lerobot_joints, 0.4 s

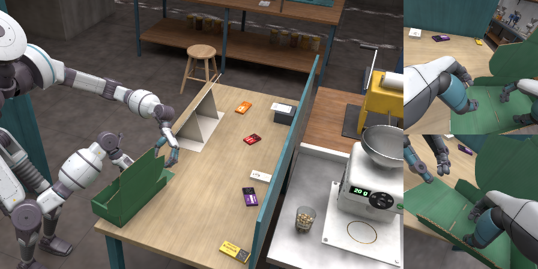R joints 61 12 -52 112 8 -106 59, 635 76 824, -10 0 -99, 99 -9 -10, 45, tips 21 26 153, 30 91 155, 5 91 155. L joints 51 51 -27 100 87 -55 28, 712 229 867, -20 -71 -67, -98 15 13, 42, tips 22 -27 153, 29 -89 154, 6 -90 154. Torso joints 441. Base. Camera 1396 -1085 2135, -27 75 -60, 93 36 3
{"right_j1.pos": 61.0, "right_j2.pos": 12.5, "right_j3.pos": -51.8, "right_j4.pos": 111.8, "right_j5.pos": 8.5, "right_j6.pos": -106.1, "right_j7.pos": 58.6, "right_grip.pos": 37, "right_thumb_x.pos": 21.0, "right_thumb_y.pos": 25.7, "right_thumb_z.pos": 153.4, "right_index_x.pos": 29.9, "right_index_y.pos": 90.5, "right_index_z.pos": 154.9, "right_middle_x.pos": 5.3, "right_middle_y.pos": 90.9, "right_middle_z.pos": 155.1, "left_j1.pos": 51.4, "left_j2.pos": 51.3, "left_j3.pos": -26.9, "left_j4.pos": 99.7, "left_j5.pos": 87.1, "left_j6.pos": -55.3, "left_j7.pos": 27.6, "left_grip.pos": 35, "left_thumb_x.pos": 21.7, "left_thumb_y.pos": -27.0, "left_thumb_z.pos": 152.9, "left_index_x.pos": 29.5, "left_index_y.pos": -89.0, "left_index_z.pos": 154.2, "left_middle_x.pos": 6.0, "left_middle_y.pos": -89.5, "left_middle_z.pos": 154.2, "t1.pos": 441.4, "forward.pos": 0.0, "left.pos": 0.0, "turn_left.pos": 0.0}

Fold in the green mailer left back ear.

{"right_j1.pos": 59.5, "right_j2.pos": 12.4, "right_j3.pos": -53.1, "right_j4.pos": 115.2, "right_j5.pos": 7.3, "right_j6.pos": -108.3, "right_j7.pos": 60.1, "right_grip.pos": 38, "right_thumb_x.pos": 21.2, "right_thumb_y.pos": 25.6, "right_thumb_z.pos": 153.4, "right_index_x.pos": 29.9, "right_index_y.pos": 90.5, "right_index_z.pos": 154.9, "right_middle_x.pos": 5.3, "right_middle_y.pos": 91.0, "right_middle_z.pos": 155.0, "left_j1.pos": 51.5, "left_j2.pos": 51.3, "left_j3.pos": -26.9, "left_j4.pos": 99.7, "left_j5.pos": 87.0, "left_j6.pos": -55.3, "left_j7.pos": 27.6, "left_grip.pos": 35, "left_thumb_x.pos": 21.8, "left_thumb_y.pos": -26.9, "left_thumb_z.pos": 152.9, "left_index_x.pos": 29.5, "left_index_y.pos": -89.7, "left_index_z.pos": 154.5, "left_middle_x.pos": 6.0, "left_middle_y.pos": -89.8, "left_middle_z.pos": 154.0, "t1.pos": 441.0, "forward.pos": -0.1, "left.pos": 0.0, "turn_left.pos": 0.0}
